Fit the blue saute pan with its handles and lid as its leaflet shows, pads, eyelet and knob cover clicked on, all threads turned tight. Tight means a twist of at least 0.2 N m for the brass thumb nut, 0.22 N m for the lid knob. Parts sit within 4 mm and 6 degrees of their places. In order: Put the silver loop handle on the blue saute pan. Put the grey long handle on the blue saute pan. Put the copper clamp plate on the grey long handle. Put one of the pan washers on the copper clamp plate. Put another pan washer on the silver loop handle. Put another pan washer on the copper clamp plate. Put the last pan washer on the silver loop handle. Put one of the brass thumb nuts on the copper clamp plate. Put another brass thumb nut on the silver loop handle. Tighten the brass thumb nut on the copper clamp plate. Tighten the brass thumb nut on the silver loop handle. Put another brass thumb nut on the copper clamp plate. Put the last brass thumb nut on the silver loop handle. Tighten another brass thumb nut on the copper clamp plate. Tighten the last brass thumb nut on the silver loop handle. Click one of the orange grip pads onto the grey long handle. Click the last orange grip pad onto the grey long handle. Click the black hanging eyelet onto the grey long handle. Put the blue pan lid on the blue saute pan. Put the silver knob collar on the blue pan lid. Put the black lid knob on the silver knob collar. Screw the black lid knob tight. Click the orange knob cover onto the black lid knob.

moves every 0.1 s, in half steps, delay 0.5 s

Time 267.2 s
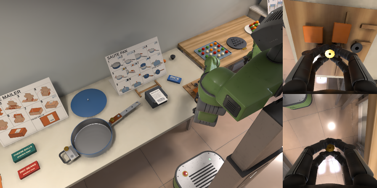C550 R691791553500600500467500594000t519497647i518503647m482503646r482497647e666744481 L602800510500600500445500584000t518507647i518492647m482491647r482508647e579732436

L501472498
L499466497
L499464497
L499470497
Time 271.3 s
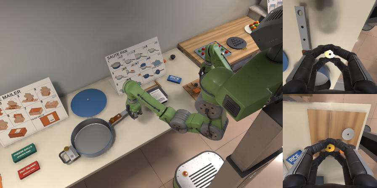C550 R598780517501600500561499421000t519497646i518503646m482503646r482496647e637744456 L476774437501600501573500432000t519503645i518497645m482497645r482503645e540735401

R437492475499428502500t499504498i500493497m500494497r500507497
R437490475499428502500t499502498i500495498m500496498r500505498 L504498500499500502500
R436490472499426502500 L503498499t499495498i500508496m500508496r500492496
R436490472499426502500t499505498i500493497m500493497r500507497
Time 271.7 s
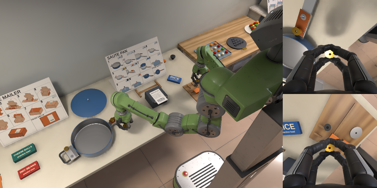C550 R584779511501600500593499463000t519497646i518503646m482503646r482496647e632741456 L464776420501600501596500473000t519503645i518497645m482497645r482503645e533737397

R436490472501428503500t499507497i500489495m500489495r500511494
R436490472501428503500i500490495m500490495
R438490473499428502500t499504498i500494497m500494497r500506497
R438490473499428502500i500493497r500507497
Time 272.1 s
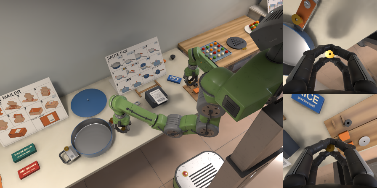C550 R570777506501600500599499516000t519497646i518503646m482503646r482497646e625737457 L462778417500600500599500483000t519503645i518497645m482497645r482503645e532739397

R435490474499428502500t499506497i500491496m500492496r500509496
R435490474499428502500
R440490473501430503500i500492496
R450492476501440503500i500491495m500491496
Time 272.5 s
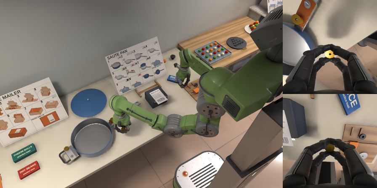C550 R555776500501600500577499564000t519497646i518503646m482503646r482497646e617732458 L462778417500600500599500483000t519503645i518497645m482497645r482503645e532739397

R462494481499454502500r500510495
R480494491499476502500
hold
Rt499507497i500489495m500490495r500511495
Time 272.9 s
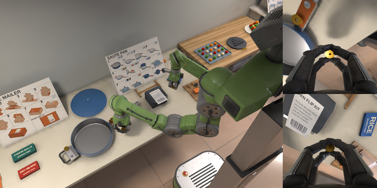C550 R541774495501600500533500594000t519497646i518503646m482503646r482497646e607726458 L462778417500600500598500483000t519503645i518497645m482497645r482503645e533739397

hold
Rt499505497i500492496m500492496r500508496
R503498499t499503498i500496498m500496498r500505497 L503498499
Rt499504498i500494498m500495498r500506497 L504498500
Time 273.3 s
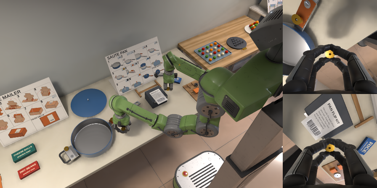C550 R532773491501600500500500600000t519497646i518503646m482503646r482497646e601722458 L462778417500600500598500483000t519503645i518497645m482497645r482503645e533739397

R505498498t499507497i500490495m500490495r500510495 L506498501
hold
Rt499505497i500492496m500492496r500508496
Rr500509496
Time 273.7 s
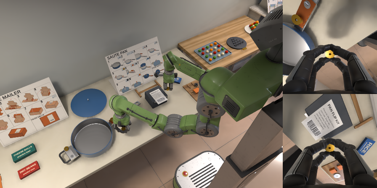C550 R532773491500600500500500600000t519497646i518503646m482503646r482497646e601723458 L462778417500600500598500483000t519503645i518497645m482497645r482503645e533739397

Rt499507497i500490495m500491496r500511495
Rt499509496i500488494m500488494r500513494 B500502500
Rt499507497i500490495m500490495r500511495 B500507500
Rt499505498i500493497m500493497r500508497 B500515500
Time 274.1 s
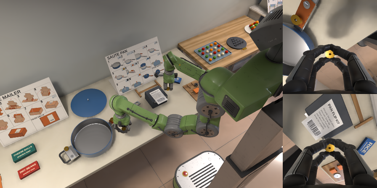C550 R532773491500600500500500600000t519497646i518503646m482502646r482496646e602723458 L462778417500600500598500483000t519503645i518497645m482497645r482503645e533739397

R499498497 B499524500
Rt499504498m500494497r500507496 B499532500
Rt499502499i500496499m500496499r500504498 B499540500
Ri500495498m500496498 B499545501
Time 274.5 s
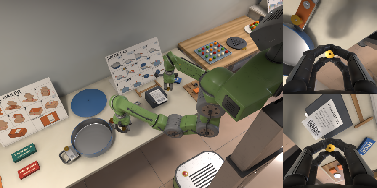C550 R532773491500600500500500600000t519497646i518503646m482503646r482497646e601723458 L462778417500600500598500483000t519503645i518497645m482497645r482503645e533739397

Rt499504498i500494497m500494497r500506497 B499550501
Rt499503499i500495498m500495498r500505498 B499554500
Rt499504498i500494497m500494498r500506497 B499557500
Rm500494497r500507497 B498558500
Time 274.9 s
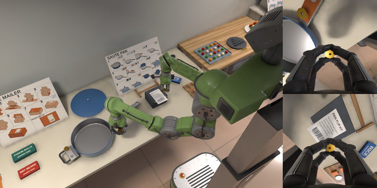C550 R525773487500600500500500600000t519497646i518503646m482503646r482497647e594723453 L455778413500600500598500483000t519503645i518497645m482497644r482503645e525739392

Ri500495498m500496498r500505498 B498558501
Ri500494497m500494497r500507497 B499558500
Rt499505498i500493497m500493497r500508496 B499555500
B499552500
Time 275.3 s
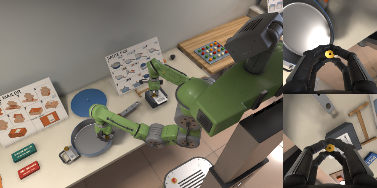C550 R506773476500600500500500600000t519497646i518503646m482503646r482497646e575723443 L436778402500600500599500483000t519503645i518497645m482497644r482503645e507739382

R504498502500498500500 B499547501
Rt499504498i500494497m500495497r500506497 B499541501
Rt499503499i500495498m500495498 B499534500
Rt499504498i500494497m500494497r500507497 B499527500
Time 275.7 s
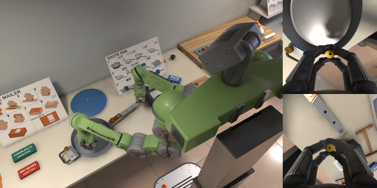C550 R485773464500600500500500600000t519497646i518503646m482503646r482497647e554723431 L415778390500600500599500483000t519503646i518497645m482497645r482503645e486739370

Ri500493497m500493497r500508497 B500519500
Ri500494497m500495497r500506497 B500511500
Ri500493497m500494497r500507497
hold
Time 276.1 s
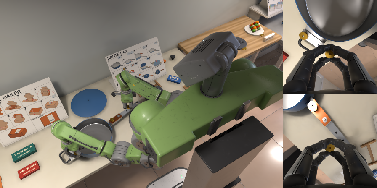C550 R467773454500600500499500600000t519497646i518503646m482503646r482496646e537722421 L397778380500600500599500483000t519503645i518497645m482497644r482503645e468739360

Rt499506497i500491495m500491496r500509495
R503498497i500492496m500492497r500508496
Ri500491496m500492496r500509496
Rt499507497i500489495m500490495r500511495
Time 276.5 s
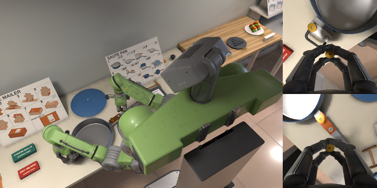C550 R459773449500600500499500600000t519497646i518503646m482503646r482497646e529723417 L390778376500600500599500483000t519503646i518497645m482497644r482503645e461739355

Rt499506498i500491496m500491496r500510496
Rt499504498i500493497m500494497r500507497
Rt499502499i500497498m500498499r500504498
Rt499501499i500498499m500499499r500502498
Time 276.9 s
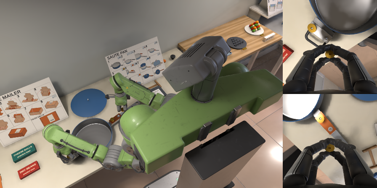C550 R460773450500600500499500600000t519497646i518503646m482502646r482496646e529723417 L390778376500600500599500483000t519503646i518497645m482497644r482503645e461739355

R503500499t499503499i500496498m500496499r500505498 L503498499
R498512495t499504498i500494497m500494497r500506497 L495510496
R494526493i500493497m500493497r500507497 L489522491
R493534495t499503499i500495498m500495498r500505498 L491520492m500508497
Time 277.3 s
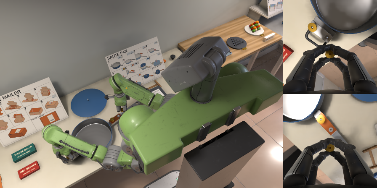C550 R459773449500600500499500600000t519497646i518503646m482503646r482496647e529722417 L390778376500600500599500483000t519503646i518497645m482497644r482503645e461739355

R493532495t499504498i500493497m500494497r500507497 L497508497t499493497i500509496m500509496r500490496
R498522495 L503502499t499494497i500508496m500508496r500491496
R503510497t499503498i500495497m500495498r500506497 Lm500508496
Rt499505498i500492497m500493497r500508496
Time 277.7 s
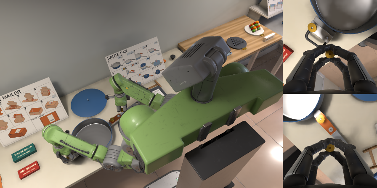C550 R459774449500600500499500600000t519497646i518503646m482503646r482497646e529723417 L389779376500600500599500483000t519503646i518497645m482497644r482503645e460740355

R504500500t499506497i500491496m500491496r500510495
hold
Rt499503498i500495497m500495497r500506497 Li500508497
Lm500509496
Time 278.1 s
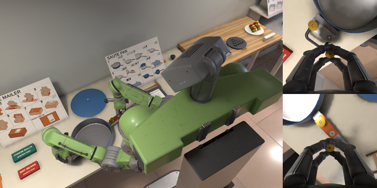C550 R457780448500600500499500600000t519497646i518503646m482503646r482496646e528725416 L388782375500600500599500483000t519503646i518497645m482497645r482503645e459741355

Rt499505498i500493497m500493497r500508497
R500500500t500507497i500490495m500490496r500511495 L504498502
R489502504 L504502515t499493497i500509496r500490496
R477504507t499504498i500494497m500494497r500506497 L503504534i500509495r500490495
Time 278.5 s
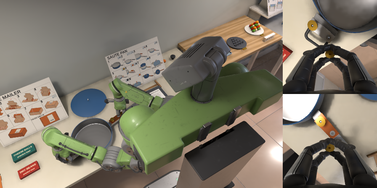C550 R458781448500600500499500600000t519497646i518503646m482503646r482496646e528726416 L388782375500600500599500483000t519503645i518497645m482497645r482503645e459741355

R471506511499502502500i500493497r500507497 L501506542m500510495
R472508509t499505497i500491496m500492496r500509495 L502506540t499492496i500511495m500511495r500488494
R484508506t499506497i500490495m500490495r500511495 L504508526
R496508500t499507497i500489495m500489495r500512494 L503508508t499491496i500512494m500512494r500487494
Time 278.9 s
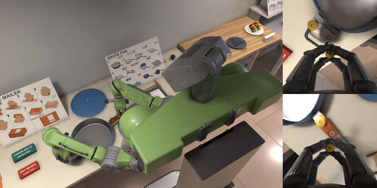C550 R457781448500600500499500600000t519497646i518503646m482503646r482497646e528726416 L388782375500600500599500483000t519503646i518497645m482497645r482503645e459741355

R503510497t499509496i500487494m500487494r500514493 L504510500t499492497i500510495m500510495r500489495
R505512498t499505498i500493497m500493497r500508496 L503512497
R504516500t499503499i500496498m500496498r500505498 L503514499t499494497i500508497m500508497r500491496
R502518501m500497498 L503516499t499495497i500507497m500507497r500492496
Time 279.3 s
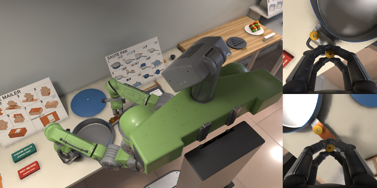C550 R452783450500600499500501600000t519497646i518503646m482503646r482496646e522723419 L388784382500600500599500483000t519503646i518497645m482497645r482503645e458742358

R502512501m500496498 L502512501t499496498i500506498m500506498r500493497
R503504499 Lt499495498i500507497m500507497
Rt499504498i500494497m500494498r500507497 L504498500502500501500t499493497i500509496m500509496r500490496
Rm500495498 Lt499495498i500507497m500506497r500493497
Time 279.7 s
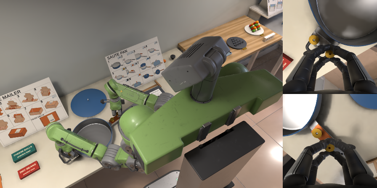C550 R451786450500600500500500600000t519497646i518503646m482502646r482496646e522723419 L388787384500600500599500483000t519503646i518497645m482497645r482503646e459743358

Ri500493497m500494497 L502500501t499497498i500505498m500504498r500495498
Rt499505498i500492497m500493497r500508496
R504500500500504500500t499505497i500491496m500492496r500509495 L502500501500506500500t499495498i500507497m500507497r500492497
R504500500500542500500i500492497m500493497r500509496 L502500501500540500500t500492496i500511495m500511495r500488494
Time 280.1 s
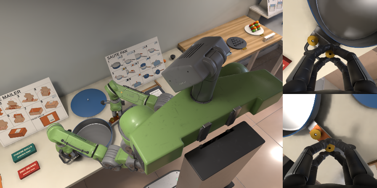C550 R451788451500600500500500600000t519497646i518503646m482503646r482496646e522724419 L388789383500600500599500483000t519504646i518497646m482497646r482504646e459744358

R503502499500588500500 L504500500499582502500r500488494
R503502499500614500500t499509496i500488494m500487494r500513494 L504500500499606502500t499494498i500507497m500507497r500491496
R503500499500620500500t499513495i500484492m500484492r500516492 L503500499500614500500t499493497i500510495m500509496r500489495
R502502501500620500500t500513494 L502500501500614500500t499495498i500509496m500507497r500491496
R502502501500620500500t500506497i500494497m500493496r500506497 L502500501500612500500t499498499i500505498m500503499r500495498
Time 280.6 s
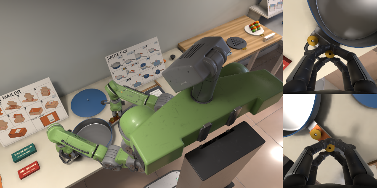C550 R451788451499600500501500600000t519497646i518503646m482503646r482497646e522724419 L388789383500600500598500482000t519504646i518497646m482497646r482504647e459744358

R504500502500620500500t499513493i500484491m500483491r500515491 L503500499497610501500t499489495i500516492m500515492r500482491
R504502502500620500500 L503500499497610501500t499498499i500505498m500504498r500493497
R502500501500618500500r500516492 L502500501500612500500t499489495i500517492m500515492r500482491
R502500501500618500500t499508496i500490495m500489495r500510496 L503500499500612500500t499489494i500517491e500482500
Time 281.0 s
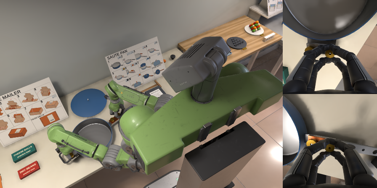C550 R451788451499600500567500574000t519496647i518502646m482503646r482498646e522726419 L388789383500600501565501424000t519502646i518496646m482498646r482504647e459743358

R504500502500620500500t499513494i500484492m500483491r500515492 L503500499499612502500
R504500502500620500500 L502500501499612502500
R504500502500618500500r500515492 L502500501500612500500i500518491
R504502502500620500500 L502500501500612500500t499500499i500505498m500502499r500495497
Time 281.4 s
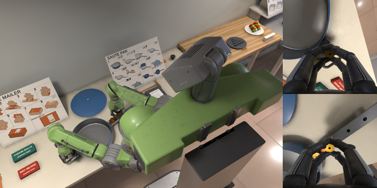C550 R451788450499600500600501497000t519495647i518502646m482504646r482498645e522728419 L388789384500600500490500401000t519502646i518496647m482498646r482505647e460740358

R504502502500620500500t500505497i500495498m500493497r500504498 L503500499499612502500t499490495i500518491m500515492r500481490
R504500502500618500500t500513493i500484491m500482491r500515492 L502500501499612502500
R504500502500618500500i500484492 L502498501500612500500
R504500500500620500500e497502501 L502498501500610500500e498478499
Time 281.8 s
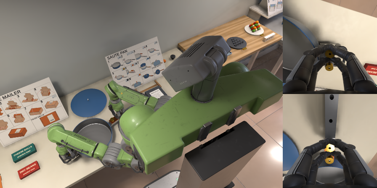C550 R451788450499600500563500422000t519495647i518502646m482504646r482498646e522728419 L388789384500600500421500439000t519501646i518495647m482498646r482505647e460737358

R504500500499620502500 L502500501499610502500
R504500500499620502500 L502500501499612502500
R502500501499620502500t499506497i500493496m500490495r500506497 L503500499500612500500
R502502501498618499500t499505498r500505498 L503500499500612500500i500520490
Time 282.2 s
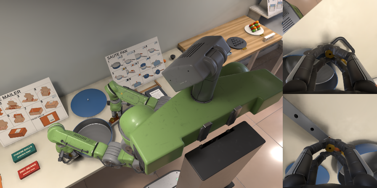C550 R451788451500600500482500402000t519496646i518502646m482505647r482498645e522729419 L388789384500600500401500516000t519501646i518495647m482498645r482505647e461734358

R502500501498618499500t499512494i500483491m500481490r500514492 L502500501500612500500
R504500502500620500500t499513494i500484492 L502498501500612500500
R504500502500620500500 L502498501500612500500
R504500502500612500500 L502498501502606501500
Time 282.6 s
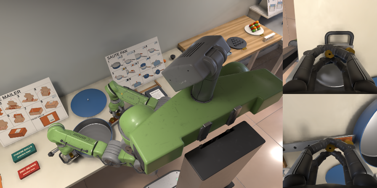C550 R451788451499600500413500450000t520496646i518503646m482506647r482499645e522730419 L388789384500600500444500583000t519501646i518494647m482498645r482505647e461730358

R504500502500574500500t499507497i500493497m500489496r500505498 L500498500501570503500
R504500502502532501500t499514493i500484492m500481490r500514493 L500500500499528502500
L502498501
L502498501500500500500
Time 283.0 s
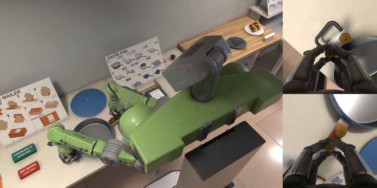C550 R451788451500600500406500534000t519495647i518502646m482506647r482499645e521730419 L388789384500600500521500598000t519500645i518493648m482498645r482505647e461727358

R504500500500498500500
hold
R504500502500494500500m500482491 L502500501500494500500r500481490
R504500502500456500500t499508495i500490494m500488493r500509495 L502498501500456500500t499496497i500514492m500509495r500487493
